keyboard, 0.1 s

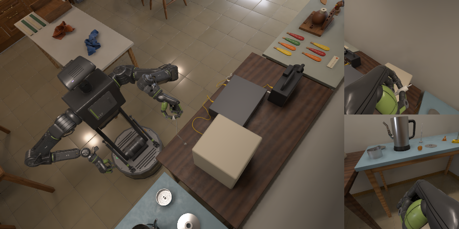R -602 1462 423, 64 75 18, 26 1 -97, 0, tips 21 44 80, 17 48 124, 6 44 75, -10 41 66, -22 39 60. L -121 941 491, 9 65 -76, -99 0 -11, 0, tips 19 -36 106, 19 -56 108, 7 -45 62, -10 -43 56, -22 -42 51. Base. Camera 1501, -12 87 48, 99 14 0

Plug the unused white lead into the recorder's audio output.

-
